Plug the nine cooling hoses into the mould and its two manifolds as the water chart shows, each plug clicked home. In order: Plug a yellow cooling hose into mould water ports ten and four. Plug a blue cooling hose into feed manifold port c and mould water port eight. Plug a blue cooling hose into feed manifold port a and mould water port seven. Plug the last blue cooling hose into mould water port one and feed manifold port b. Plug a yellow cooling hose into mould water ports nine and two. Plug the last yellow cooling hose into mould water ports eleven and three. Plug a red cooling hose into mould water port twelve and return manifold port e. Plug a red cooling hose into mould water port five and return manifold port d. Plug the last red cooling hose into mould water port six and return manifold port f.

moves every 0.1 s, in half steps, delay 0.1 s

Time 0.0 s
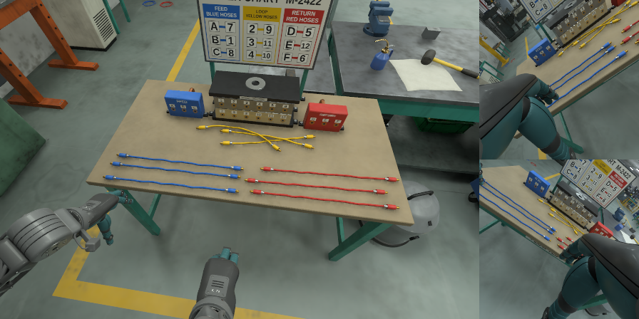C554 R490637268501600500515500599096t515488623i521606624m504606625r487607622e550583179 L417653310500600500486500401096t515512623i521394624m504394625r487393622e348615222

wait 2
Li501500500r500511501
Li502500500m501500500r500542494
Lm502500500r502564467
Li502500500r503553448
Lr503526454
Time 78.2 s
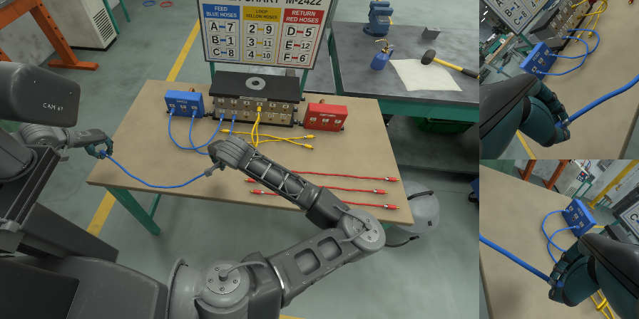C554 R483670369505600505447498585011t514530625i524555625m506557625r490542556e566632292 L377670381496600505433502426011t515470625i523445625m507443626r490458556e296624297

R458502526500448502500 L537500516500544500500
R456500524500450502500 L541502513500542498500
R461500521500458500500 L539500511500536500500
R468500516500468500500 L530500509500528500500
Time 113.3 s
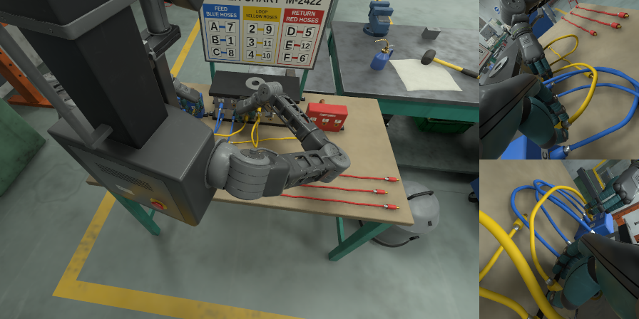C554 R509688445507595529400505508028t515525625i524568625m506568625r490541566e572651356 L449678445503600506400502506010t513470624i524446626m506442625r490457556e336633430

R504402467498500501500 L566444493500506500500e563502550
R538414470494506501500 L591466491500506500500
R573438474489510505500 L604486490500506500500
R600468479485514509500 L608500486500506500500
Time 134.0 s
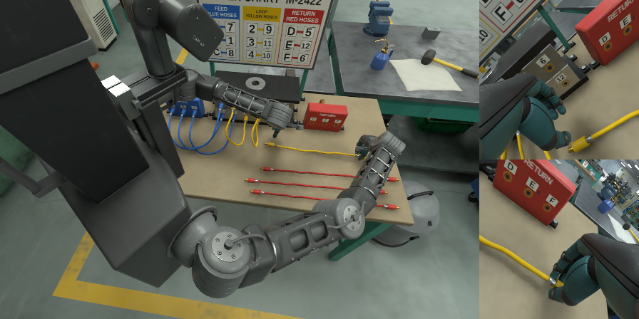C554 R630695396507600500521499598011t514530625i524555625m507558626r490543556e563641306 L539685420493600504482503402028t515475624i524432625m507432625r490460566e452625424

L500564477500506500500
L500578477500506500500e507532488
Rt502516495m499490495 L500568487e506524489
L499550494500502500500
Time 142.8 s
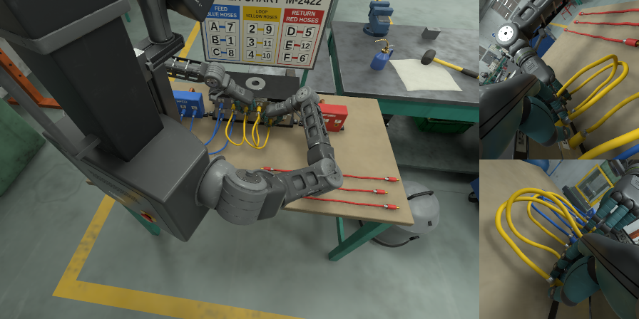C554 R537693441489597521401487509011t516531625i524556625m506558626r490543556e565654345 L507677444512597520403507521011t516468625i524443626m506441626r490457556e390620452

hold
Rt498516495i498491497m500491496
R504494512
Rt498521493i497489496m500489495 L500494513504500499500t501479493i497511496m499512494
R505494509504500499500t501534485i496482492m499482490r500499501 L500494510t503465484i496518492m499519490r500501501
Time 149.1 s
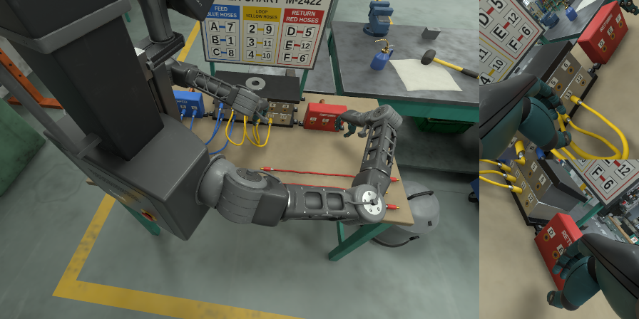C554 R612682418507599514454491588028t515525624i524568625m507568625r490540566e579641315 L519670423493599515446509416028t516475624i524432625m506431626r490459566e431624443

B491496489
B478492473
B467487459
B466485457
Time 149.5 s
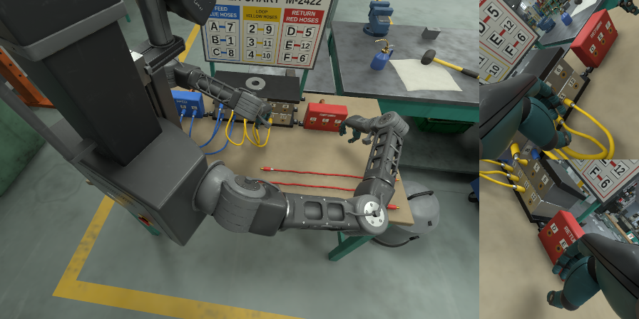C554 R615682405507599514458490590028t515525624i524568625m507568625r490540566e578641306 L523669414494599516442510419028t516475624i524432625m506431626r490459566e434624439

B475488468
hold
hold
hold
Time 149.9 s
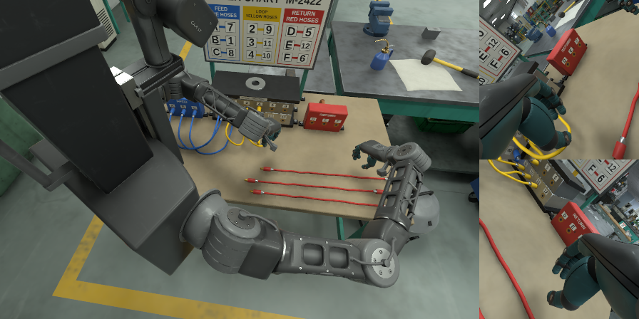C554 R620682380508599513465491593028t515525624i524568625m507568625r490540566e574641282 L528670396495599516436509424028t516475624i524432625m506431626r490459566e443624428

hold
hold
hold
R500500503
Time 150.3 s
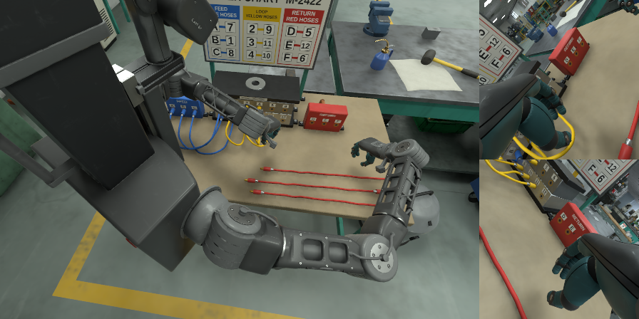C554 R620682381508599513465491593028t515525624i524568625m507568625r490540566e574641284 L528670397495599516436509424028t516475624i524432625m506431626r490459566e443624429

hold
hold
R528504494499512501500 L503514491499486499500
R558508490496524501500 L507530484496472499500
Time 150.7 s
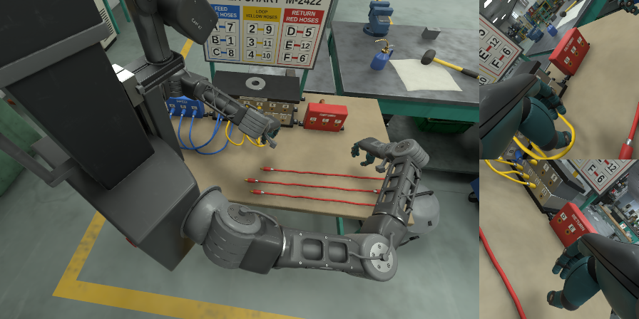C554 R620682382508599513466491593028t515525624i524568625m507568625r490540566e574641284 L528670398495599516437509423028t516475624i524432625m506431626r490459566e443624429

R585510485494532503500 L514542477493462499500
R597510484494538503500 L514548474493456499500e544522459
R600512484494540503500 L511550474494452497500e548510454
R597512484493538501500 L511548477494452497500e542516454
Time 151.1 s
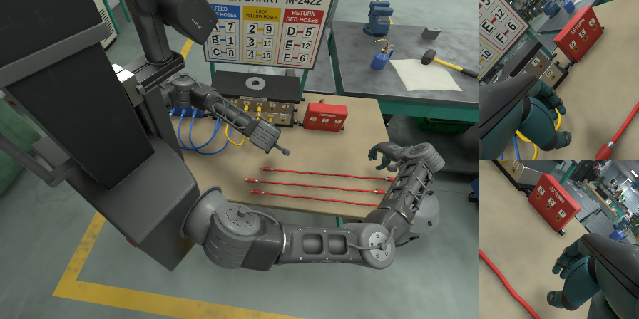C554 R638685378508599507490494599028t515525624i524568625m507568625r490540566e575640290 L530679393493599509462506408028t516475624i524432625m506431626r490459566e450629422

R585510485493534501500 L511542480494460497500
R568506488494528500500 L508532483494470497500
R538504493497516500500 L504518490496482499500
hold
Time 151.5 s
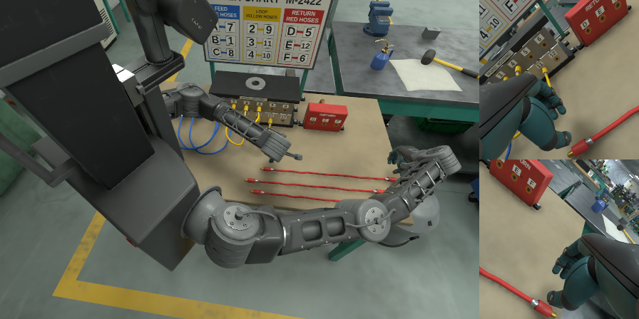C554 R654687375507600502513498599028t515525624i524568625m507568625r490540566e574635303 L532687388493600504488503401028t516475624i524432625m506431626r490459566e457634414

hold
hold
hold
L500500500
R501500501
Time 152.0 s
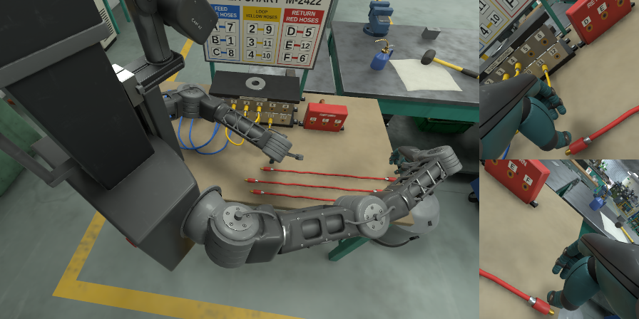C554 R655687375507600501513498599028t515525624i524568625m507568625r490540566e574634305 L533687388493600503489502401028t516475624i524432625m506431626r490459566e457635413

hold
hold
hold
R500526486500498500500 L498526484
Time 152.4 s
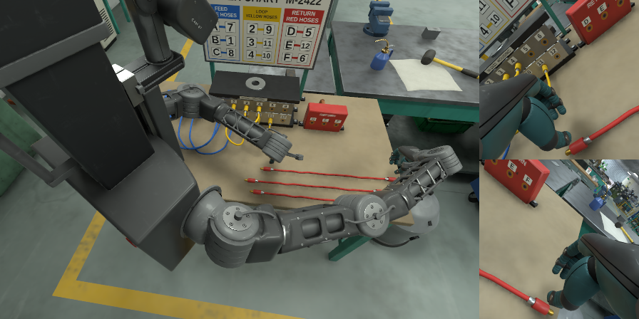C554 R655687375507600501513498599028t515525624i524568625m507568625r490540566e574634306 L533687388493600503489502401028t516475624i524432625m506431626r490459566e457635413

R498552473 L498552470
R497564472500498500500 L498564470500502500500
R497558483 L498558482
R499546496 L500544497
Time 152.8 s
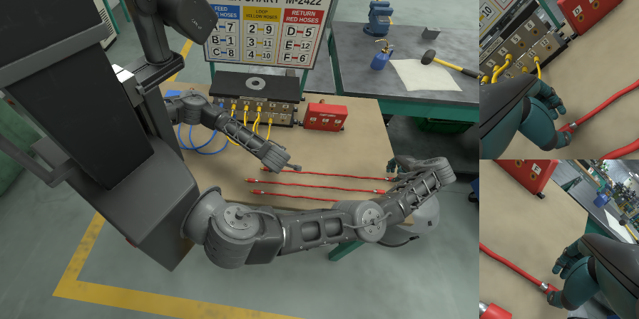C554 R654697370507600501512498599028t515525624i524568625m507568625r490540566e574638304 L532697383493600503488502401028t516475624i524432625m506431626r490459566e458639410

R497534500499500501500t500504500i500495500m500495500 L499530501t499496500i500504500m500506499
R499520499 L499514499
Ri500494500m500495500 L499508499t500496500i500504500
R496512499t498504500i500494500m500495500 Lt501496500i500504500m500505500
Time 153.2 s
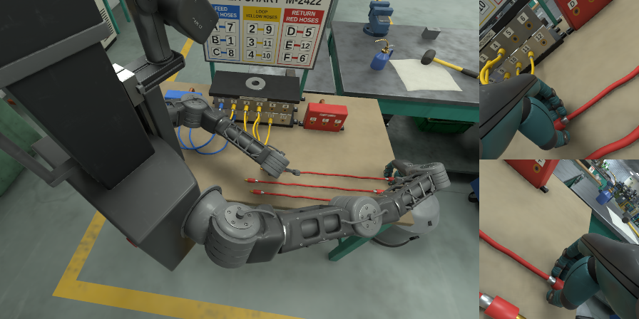C554 R655701370506600501512498599023t517526624i524564626m507564625r490540566e573639307 L533702383493600503488502401022t514473624i524435625m506436625r490459566e458643408

Rt498504500i500494500m500495500 Lt502496500i500504500
Rt498505500i500494500m500495500 Li500504500m500504500
Rt498506500i500494500m500495500 Lt501495500i500505500m500505500
Rt498506500i500494500m500495500 Lt501494500i500505500
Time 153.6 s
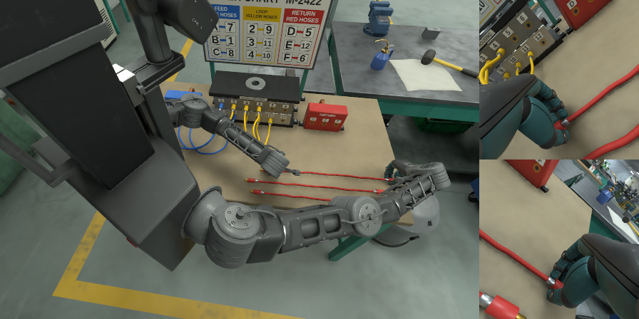C554 R655701370506600500512499599016t517527625i524558626m507559625r490540566e573639308 L533702383494600503488502401017t514472624i524440625m506440625r490459566e458643408

Rt498502500m500499500 Lt501499500i500505500m500499500
Rt499508498i499497499m499498499r500500499 Li500505500
Rt499514496i498496497m499496497r500500497
Rt500519495i498494497m499494497 Lt502490498i499502499m500505499
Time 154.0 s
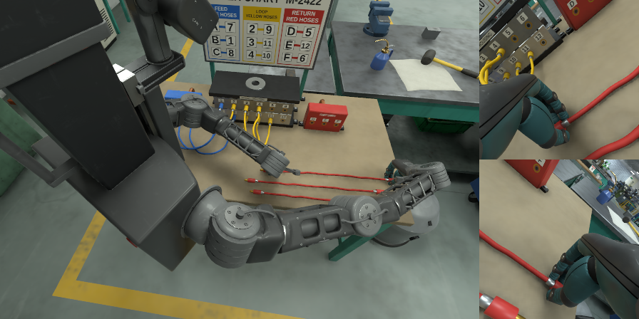C554 R655701370506600500512499599013t517527625i524555626m506557626r490540566e573639308 L533702383494600503488502401015t513472625i524445626m506440625r490459566e458643408

Rt500518495r500500497 Lt503484496i498503498m500507498r500500497
Rt500518495i499493498m500494498r500500497 Lt503480495i498505498m500509497
R496504501m500493497 L496500504t503482495i499505498r500500497
R493468504i498492497r500500497 L500464506r500500497
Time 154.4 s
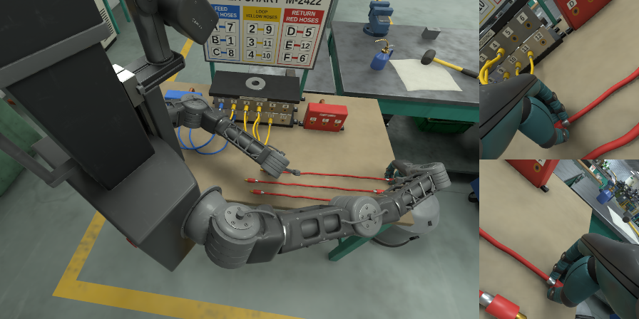C554 R655701369506600500512499599011t517529625i524555626m506557625r490540562e573639308 L533702383494600502488502401011t514470624i523445625m507442625r490459563e458643408

R489424503501496499500r500501497 L504422501503502500500
R483392494501484499500e517476438 L501396490501516499500t502483495i498506497r500500497
R473390485503468500500r500501497e514466452 L490394479500534500500e495436534
R457404480501456501500 L479404473500546500500r500499497e486422543
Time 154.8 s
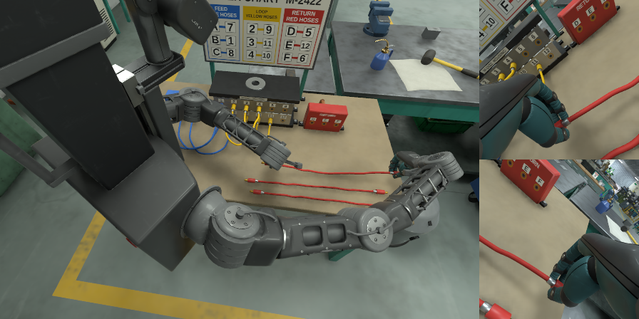C554 R652685369507600501504499600011t516530625i523555626m506557625r490541558e575637298 L533686382494600504480503402011t514469624i524444625m507442626r490459560e459637410

R448422479501448501500 L474420469501554501500e479432541
R440446475499444501500i499492497r500501499 L477446466499558501500e478460531
R436464474499444501500 L484466465499558501500r500499498e476476527
R429484475500444503500 L491486463500558500500e478486523
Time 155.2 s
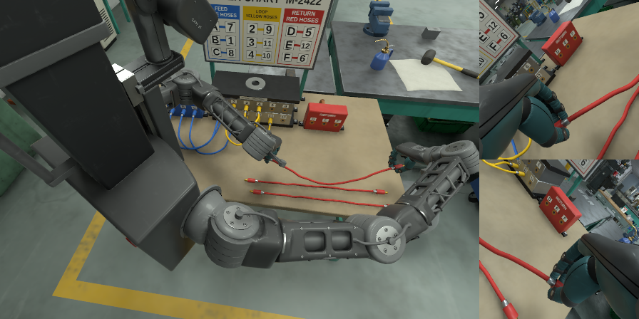C554 R641671365506600504468499595011t516530625i524555626m506557625r490542556e577632292 L528671375496600506444502417011t514469624i523444625m507442626r490458558e455624419

R422496476500444503500 L497496463500558500500e482490518
R416500476500444503500 L504500465497556500500e482490518
R416502476500444503500 L510500465497554500500e486510511
R424500481500452503500 L511498469499548499500
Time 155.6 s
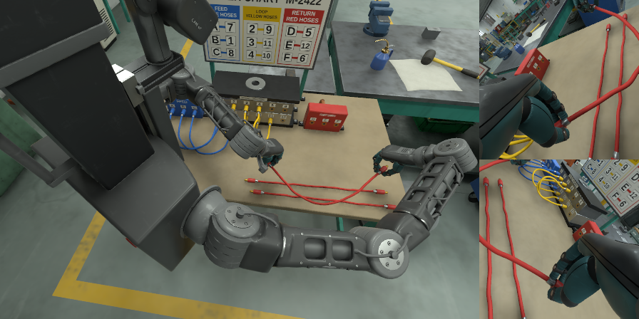C554 R624669360504600506433498574011t516530625i524555626m506557625r490542556e576633285 L528670368498600507415502447011t514469624i523444625m507442626r490457556e450622423

R439500485500464503500 L513502476500536500500
R465500490500480503500 L507502487500520500500
hold
R499500501
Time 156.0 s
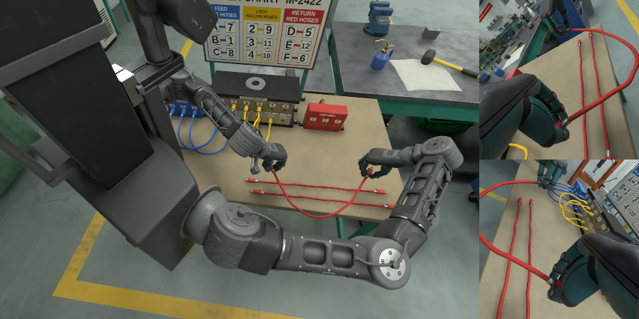C554 R613670357502600506419498558011t516530625i524555626m506557625r490542556e576634280 L530670363500600507405502468011t514469624i523444625m507442626r490457556e449623424

R500500503500500500500
hold
R500500500 B501501500
B507504500
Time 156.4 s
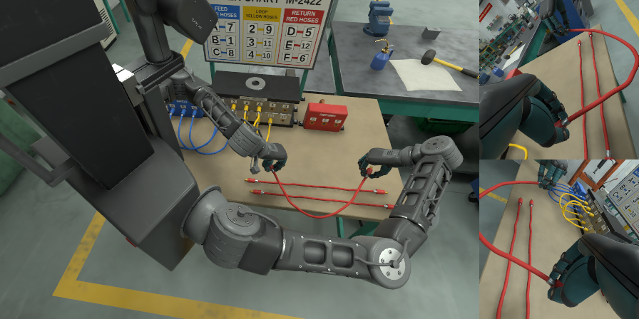C554 R613670357502600506419498558011t516530625i524555626m506557625r490542556e576634280 L530670363500600507406502467011t514469624i523444625m507442626r490457556e449623424

B518509500
B530516501
B541523501
B550527501
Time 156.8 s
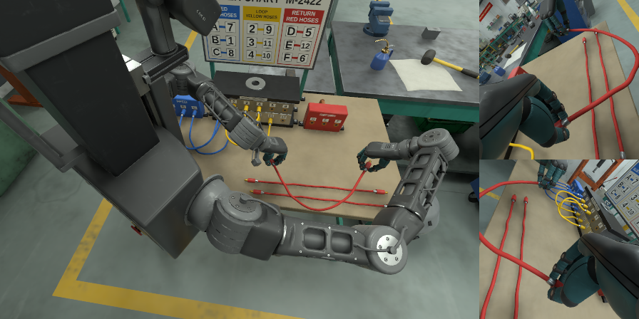C554 R615670367502600506419498558011t516530625i524555626m506557625r490542556e577635287 L531670373500600507406502467011t514469624i523444625m507442626r490457556e450623431

B555529500
B555529501
B552528501
Rt502517495r500501500 B546525501
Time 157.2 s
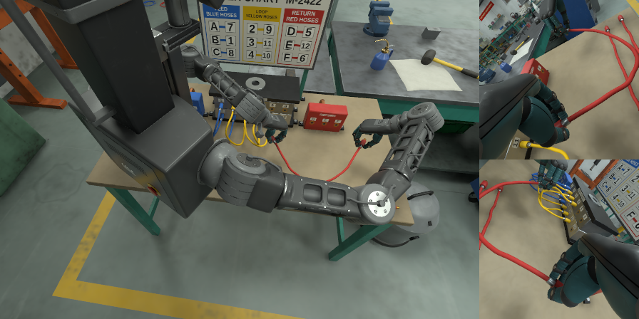C554 R618669394502600506418498558011t516530625i524555626m506557625r490542556e580635312 L535670399500600507406502467011t514469624i523444625m507442626r490457556e453623456

B538520500
B527514500
B514508500
hold
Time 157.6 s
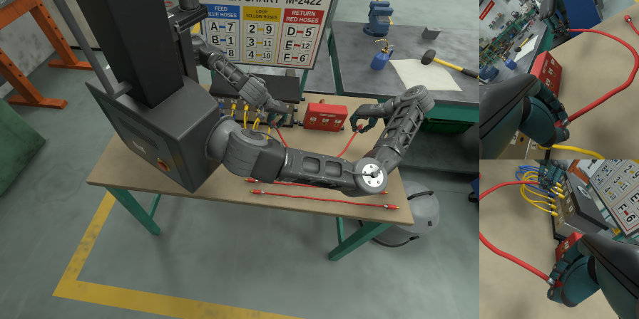C554 R621669411502600506418498558011t516530625i524555626m506557625r490543556e583635331 L537670416500600507406502467011t514469624i523444625m507442626r490457556e456623475

hold
L501500496
hold
hold
